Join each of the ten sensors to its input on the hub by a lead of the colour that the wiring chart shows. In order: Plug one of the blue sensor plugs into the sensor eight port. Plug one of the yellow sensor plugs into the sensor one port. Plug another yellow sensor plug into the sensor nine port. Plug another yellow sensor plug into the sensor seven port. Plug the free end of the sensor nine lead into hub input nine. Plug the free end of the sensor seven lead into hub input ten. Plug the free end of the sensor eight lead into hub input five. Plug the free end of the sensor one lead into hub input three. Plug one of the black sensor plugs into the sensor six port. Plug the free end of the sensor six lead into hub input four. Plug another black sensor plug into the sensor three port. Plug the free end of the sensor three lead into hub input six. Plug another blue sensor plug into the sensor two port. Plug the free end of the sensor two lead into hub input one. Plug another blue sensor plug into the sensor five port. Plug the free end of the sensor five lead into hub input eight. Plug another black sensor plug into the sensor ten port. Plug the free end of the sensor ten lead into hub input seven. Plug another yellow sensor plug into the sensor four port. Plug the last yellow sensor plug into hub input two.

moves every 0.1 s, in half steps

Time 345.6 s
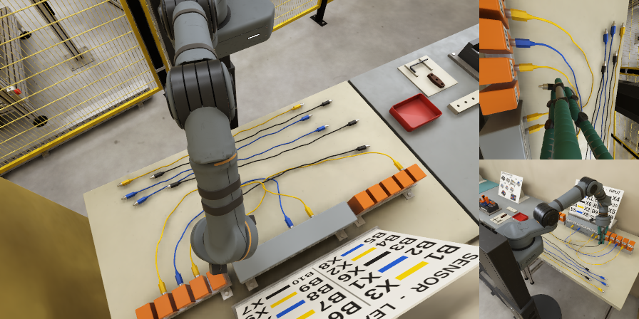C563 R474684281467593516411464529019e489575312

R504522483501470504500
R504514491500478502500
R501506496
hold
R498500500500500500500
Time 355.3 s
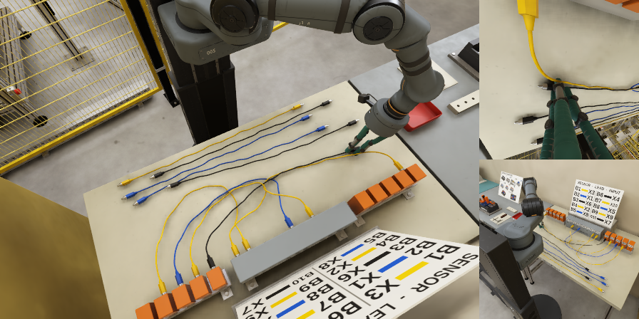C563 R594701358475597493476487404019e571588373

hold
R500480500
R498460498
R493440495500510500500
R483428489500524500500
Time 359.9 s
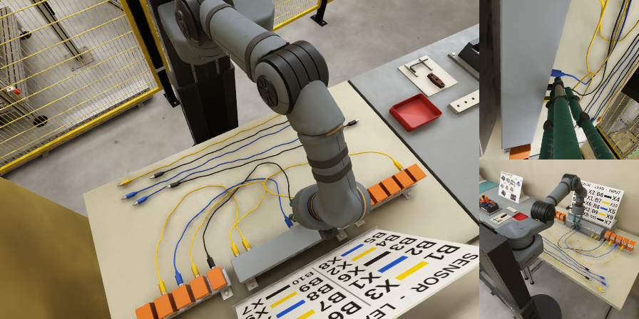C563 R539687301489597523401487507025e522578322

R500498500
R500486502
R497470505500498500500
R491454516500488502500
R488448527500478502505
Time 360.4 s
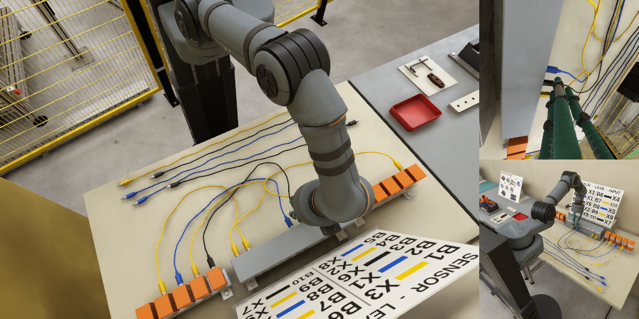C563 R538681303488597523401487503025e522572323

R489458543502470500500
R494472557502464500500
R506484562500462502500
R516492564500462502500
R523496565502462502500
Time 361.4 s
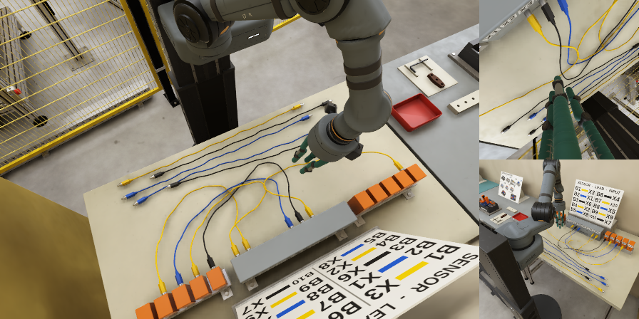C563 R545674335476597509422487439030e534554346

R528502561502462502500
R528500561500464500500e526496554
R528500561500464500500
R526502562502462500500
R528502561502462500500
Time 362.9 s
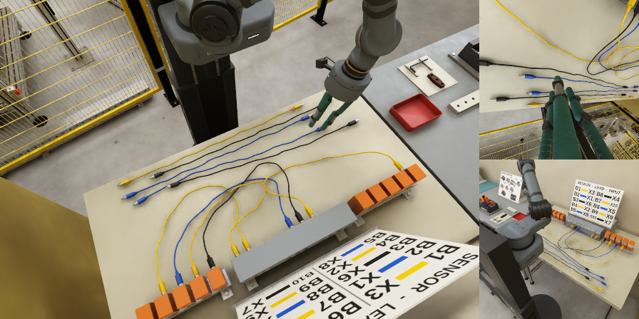C563 R560674368476597490486487402030e549551377

B500509500
B500524500
B500540500
B500549500
B500552501
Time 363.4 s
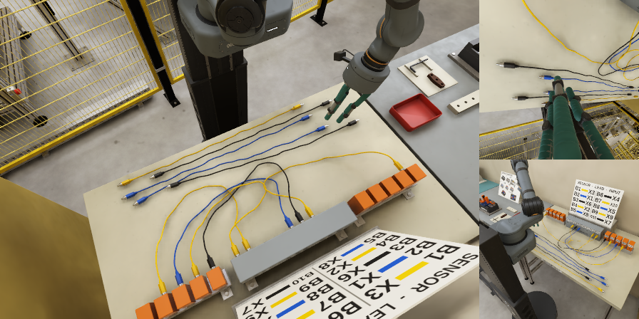C563 R577674376476597490486487402030e563551384

B500546501
B500534500
B500518500
hold
hold
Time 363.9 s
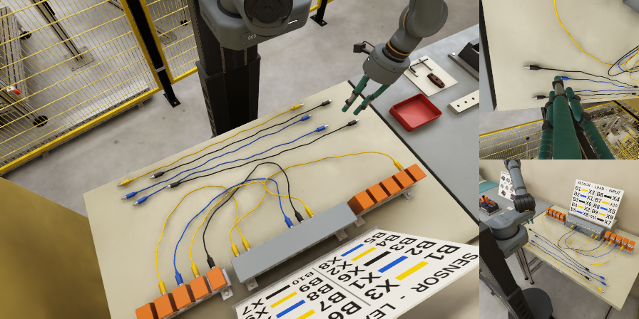C563 R588674382476597490486487402030e577551391

hold
hold
hold
hold
hold
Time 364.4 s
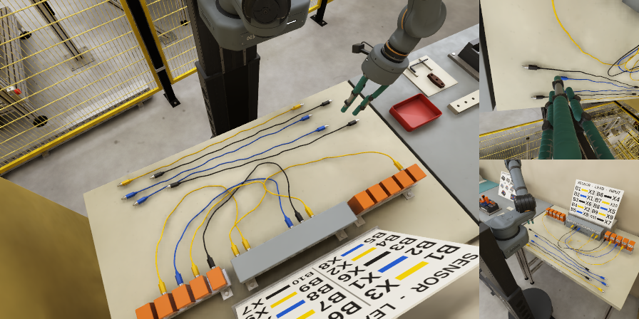C563 R587674382476597490486487402030e577551391

R500504500
R509522502500498500500
R518542506500496500500
R522558507500494500500
R524564507500494500500
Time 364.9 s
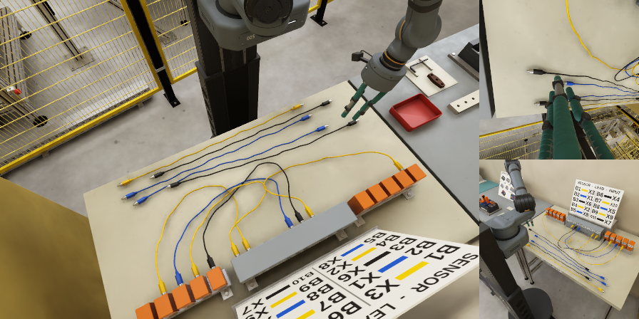C563 R591684383476596490489487401030e582558392

R524564507500494500500
R522562507500494498500
R518554506500494498500
R511542504502496498500
R507528503
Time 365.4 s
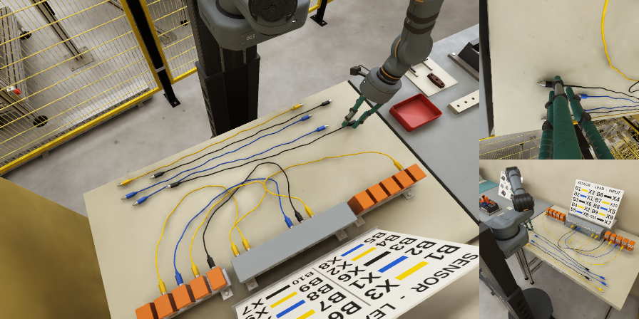C563 R596699384476596489494487401030e590572393

R502518502500498498500
R502508500
hold
hold
R500500500500500500480
hold
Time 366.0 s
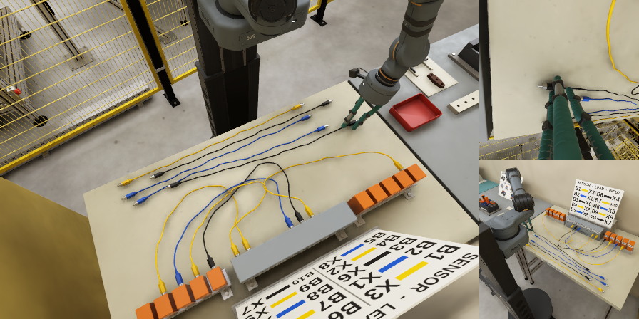C563 R596701384477597489494487401030e591574394

hold
hold
hold
hold
hold
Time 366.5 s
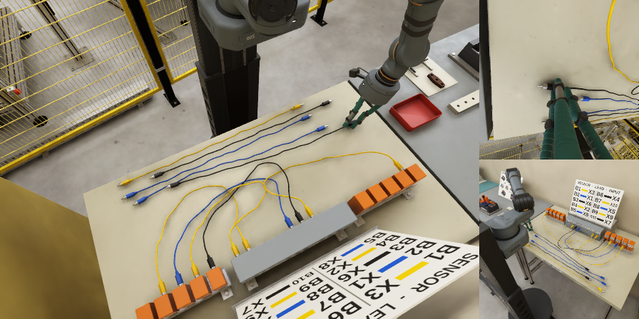C563 R596701385477597489494487401019e591574394

hold
R500490500
R500478500500502500500
R500464500500512500500
R498456498500522502500
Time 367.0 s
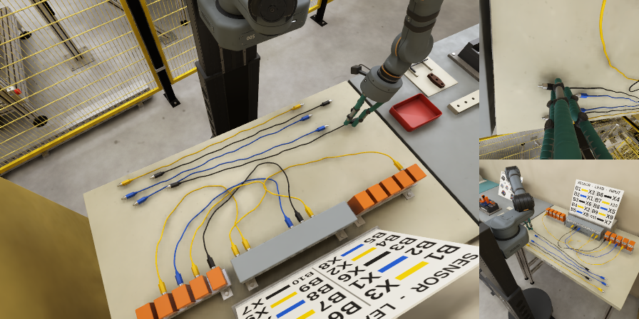C563 R596696385477597489491487401019e589570393

R496450493502530502500
R497450486502534502500
R497450478500536502500
R496452474500536502500
R497458468500538502500
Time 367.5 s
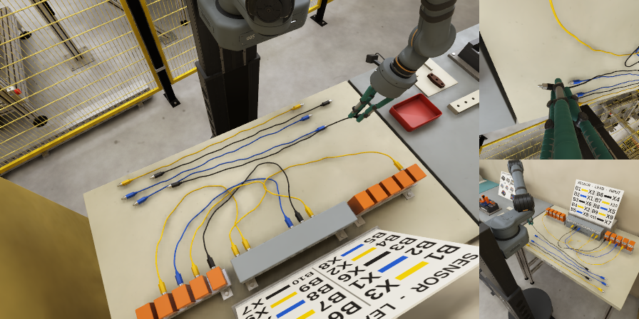C563 R595682380474597498461488409019e584560386

R496464462500538502500
R496472454500536500500
R495478450500536500500
R494486448500536502500
R496492448498536502500
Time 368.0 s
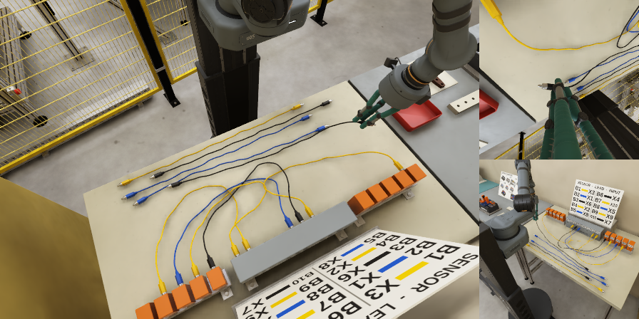C563 R594675368474596508432488428019e578558375

R496498446498536500500
R496500446500536500500
R494502446500536500500
R496504446500536500500
R498510447500536500500
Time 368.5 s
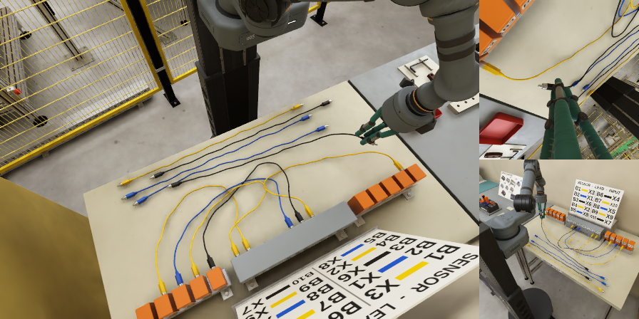C563 R593675353477596517411487456019e574562362

R499516449498536500500
R502526452498536500500
R505534458500536500500
R507536468500536500500
R508534474498534498500
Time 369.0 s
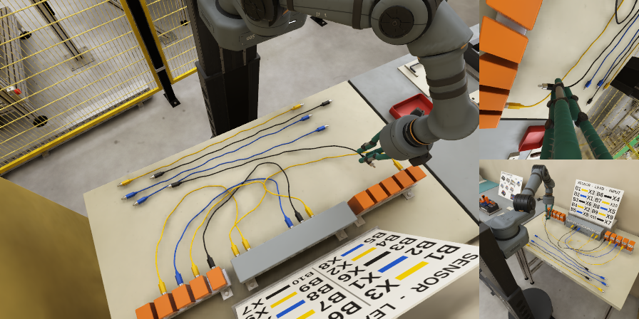C563 R594682341483596524402486489019e572573352

R508528480498530498500
R505520487498524498500
R505510493500512500500
R502504498500504500500
hold
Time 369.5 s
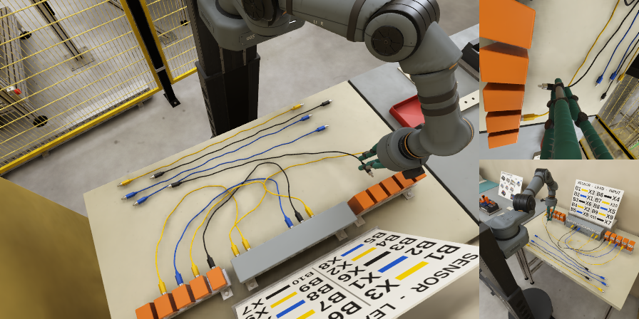C563 R595687338488596526401486506019e571577349

hold
hold
hold
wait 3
R502500498
R507500486498498498500
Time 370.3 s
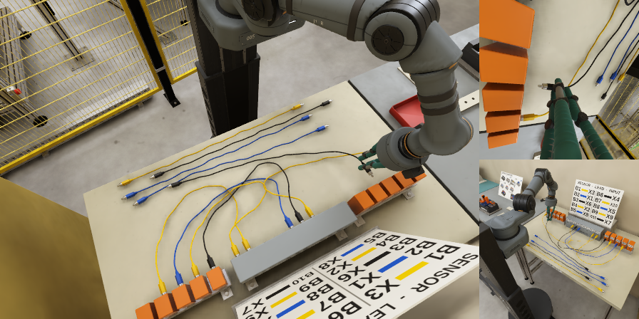C563 R595687338488596526401486506019e571577349

R512500473
R514500472498500498500
R511502477
R508500480
R508500480
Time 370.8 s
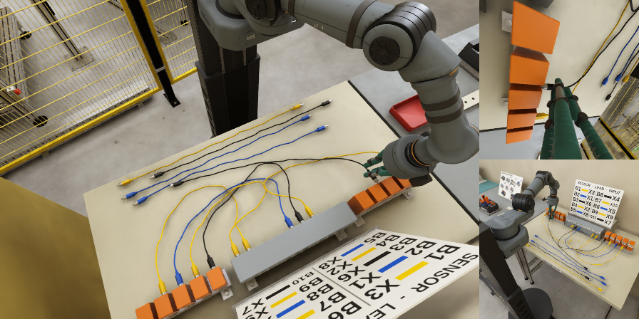C563 R598687332489596525401487506019e571582348

R509500475
R510500473
R509500475
hold
R503500493
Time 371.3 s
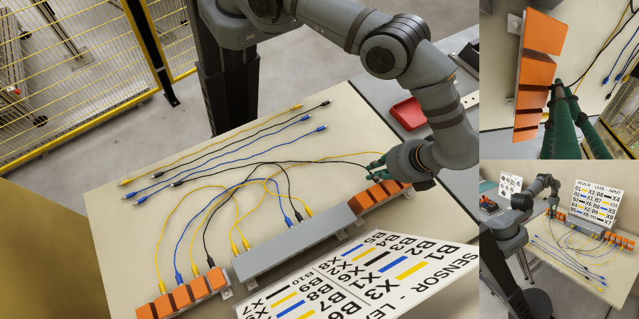C563 R599687330488596526401486506019e572587347

R498500502
R497500505
hold
R497498505
hold
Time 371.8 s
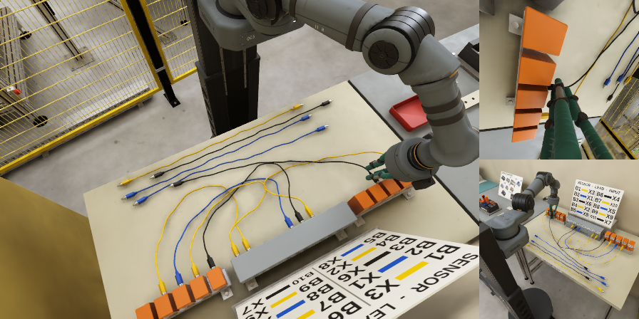C563 R599687330489597524401487506019e571583347

R497498505500500500510
R497500505500500502506
hold
hold
hold
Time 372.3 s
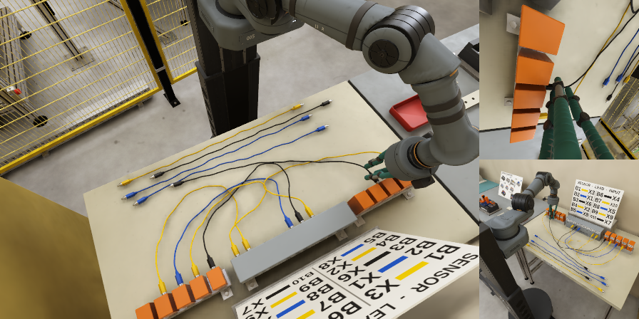C563 R599687331488596524401487506025e572583348

R498486502
R497464507
R484448520500506498500
R465444537500516500505
R439456538502526500500
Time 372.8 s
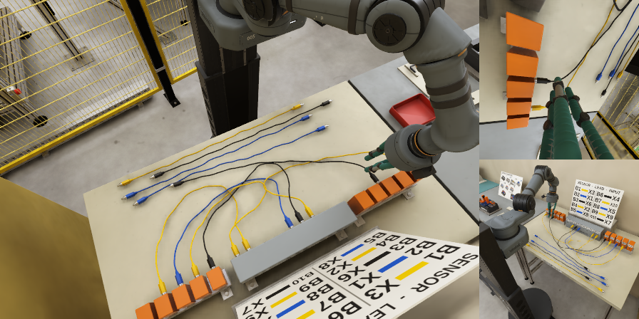C563 R595677335490597523401487511026e568570349

R413474526502532500500
R400490512502536502500e421450485
R397496507502536502500
R397498505502536502500
R398498502502534500500
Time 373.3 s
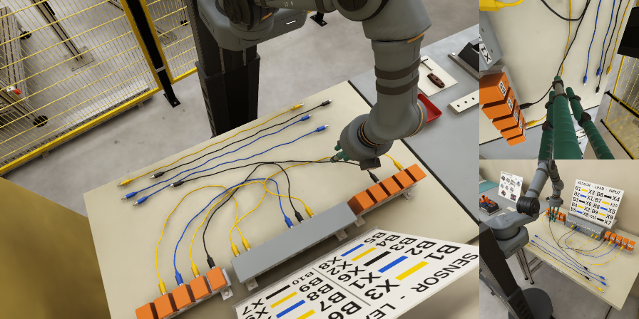C563 R569674339498597526410487542030e548555346

R400498502502534500500
R398500500502536502500
R398500500500534502500
R398500500500534502500
R400500500500534502500
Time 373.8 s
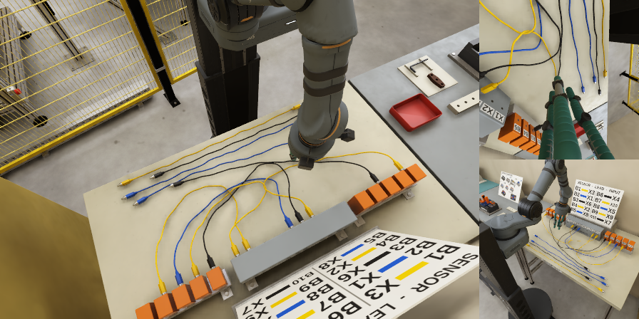C563 R542674339507597525429487569030e525548342

R399502498500534500500
R399502498500534500500
R397502498502534502500
R399502498500536502500
R399504498500536502500
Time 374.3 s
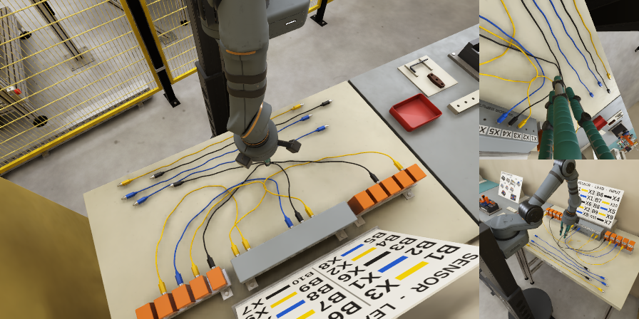C563 R514674338515597521456487589030e500546340

R397504498500534500500
R397506498500534500500
R397506496500534502500
R399508496500534502500
R401512498500534502500
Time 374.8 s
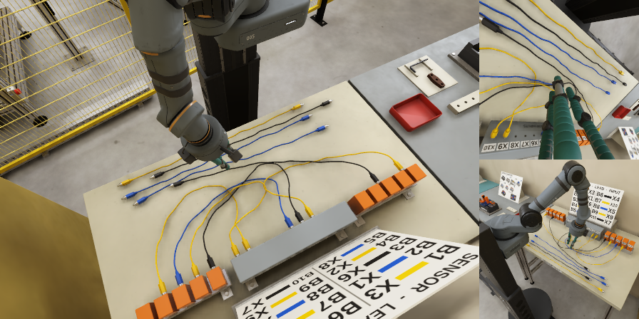C563 R486676337521596515487487598030e473547342

R402516500500534502500
R405524497498534500500
R415534496498536500500
R434538498500532502500
R452538498500526502500
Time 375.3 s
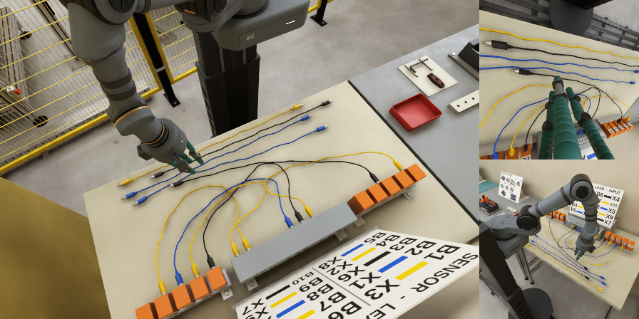C563 R462683337525596508519487597030e451555346

R473528498498516502500
hold
hold
hold
R502500500
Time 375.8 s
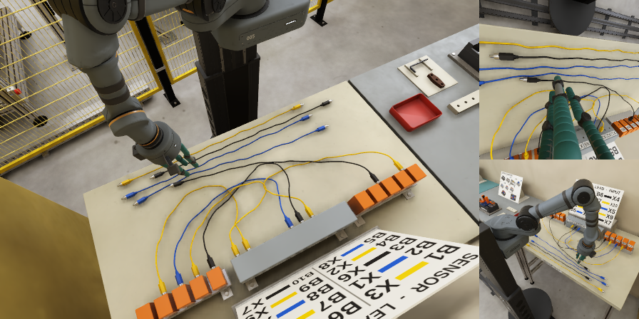C563 R459687337525597506526488596030e447558346

hold
R498504498
R485514489500498500500
R473526479502494500500
R468538474502492500500
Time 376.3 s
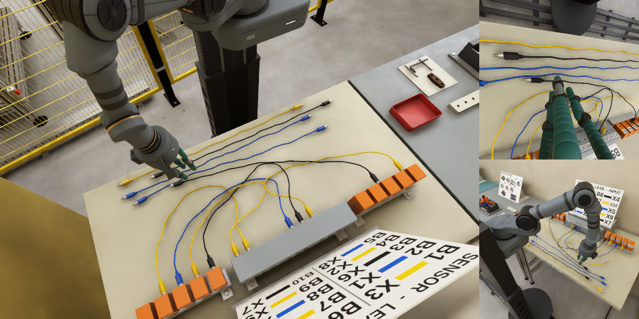C563 R456690334525597507524487596030e446562345

R470542476500492500500
R478540482498492500500
R486534491498494500500
R493524497
R498514498
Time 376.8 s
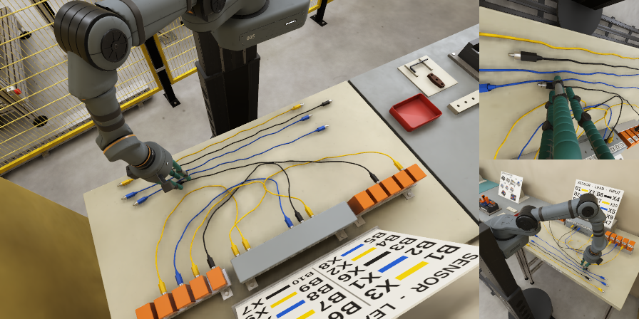C563 R451699331525596509518486597030e442573342

hold
hold
R500500500
R500500500500500500480
hold
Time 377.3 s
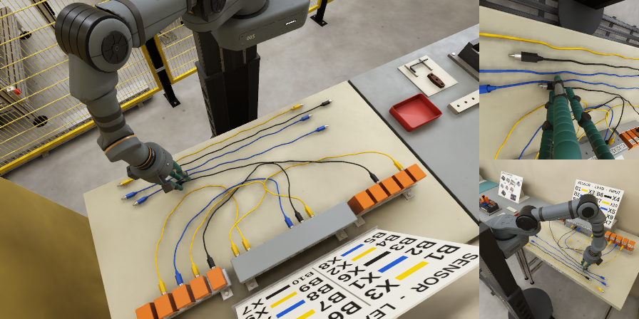C563 R451700330525597508518487597028e442573342

hold
hold
hold
hold
hold
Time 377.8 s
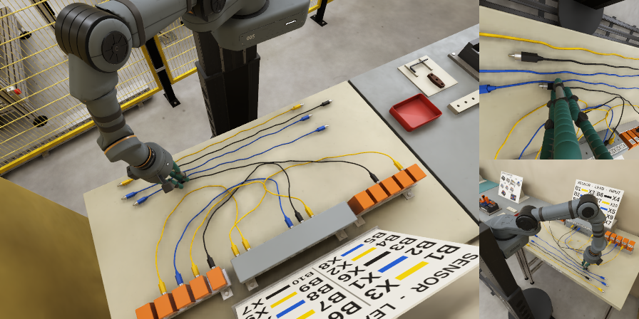C563 R451700330525596508518487597019e442573342

hold
R500486500
R500470500500498500500
R502454500500488500500
R508444500500478500500
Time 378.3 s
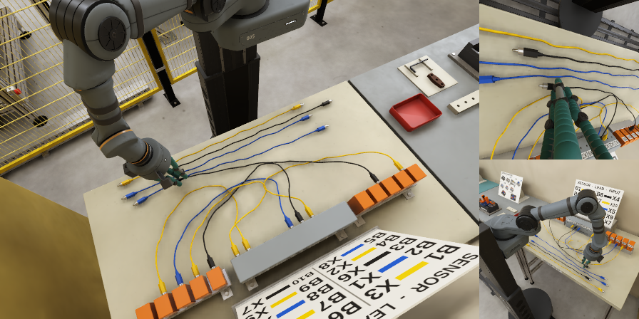C563 R451693330524597509512488598019e444568343

R518438496502472500500
R527438492502466500500
R538446487502464500500
R550456485502464500500
R557468481502464500500
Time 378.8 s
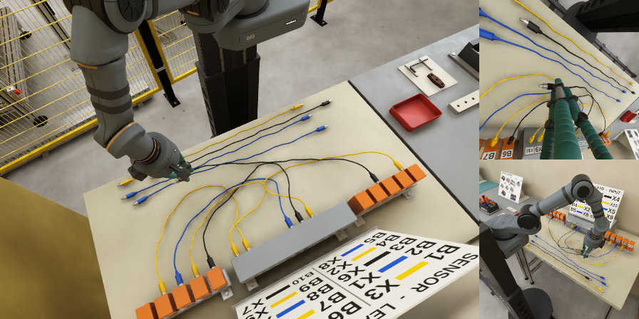C563 R461678327520597516481487597019e455556343

R565478477502464500500
R567486477502464500500
R567490477500464500500
R566492475500464500500e558504485
R567496477500464500500
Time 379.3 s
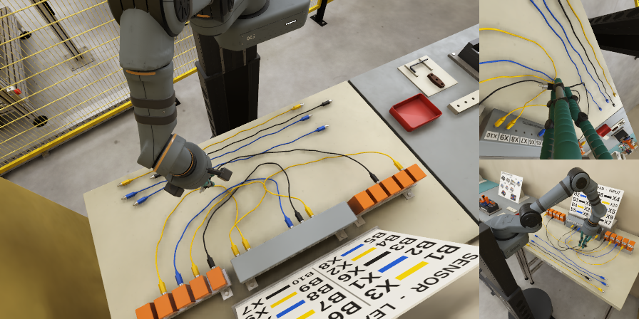C563 R479674321512596523449486585019e472554338

R567498477500466498500
R568500475500466498500
R568500475500464500500
R566502475500464500500
R566502475500464500500
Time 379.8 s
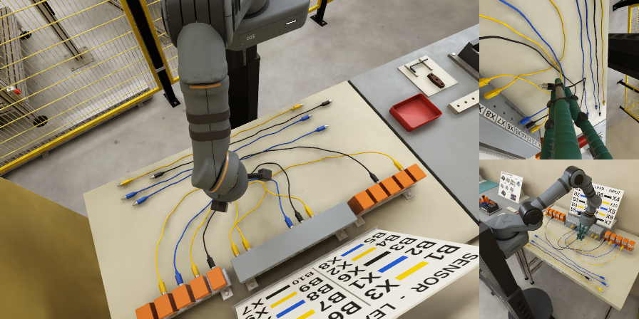C563 R497675314505596526423486563019e489557333

R566504475498466500500
R566506473498466500500
R564510473500464500500
R561516472500464500500
R557524471500464498500
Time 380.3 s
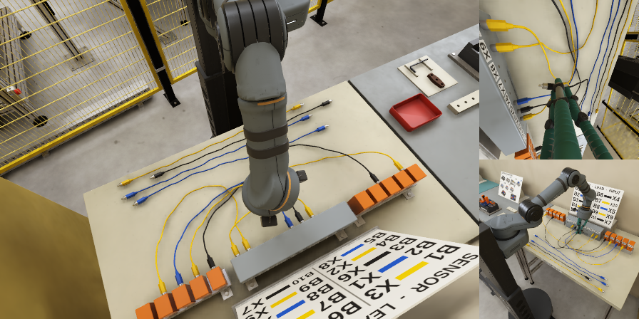C563 R515678307495596527407486534019e507564329

R543534474498466498500
R527542475498466500500
R516538478498470500500
R509526484498478500500
R504514491498488498500
